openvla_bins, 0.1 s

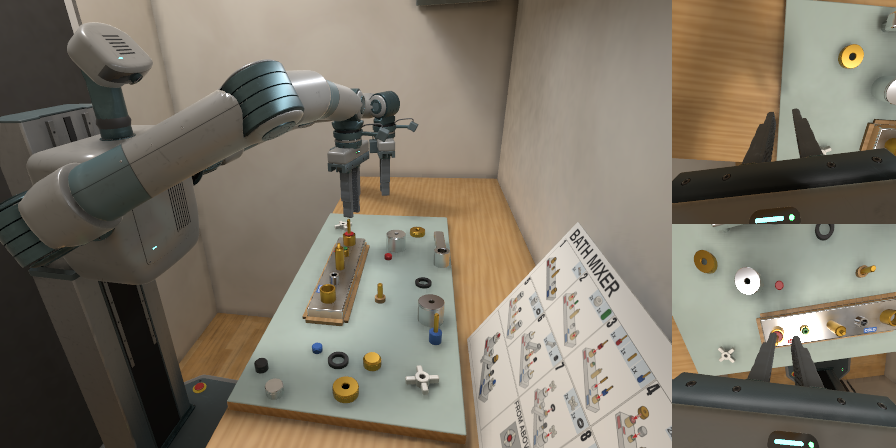R 40 -36 1025, 6 91 42, -49 39 -78, 25. L 153 -108 1270, 6 91 42, 1 42 -91, 29. Base. Camera 556, -5 -91 -42

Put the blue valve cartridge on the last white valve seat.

136 136 112 128 128 128 51 128 128 128 128 128 128 57 128 128 128
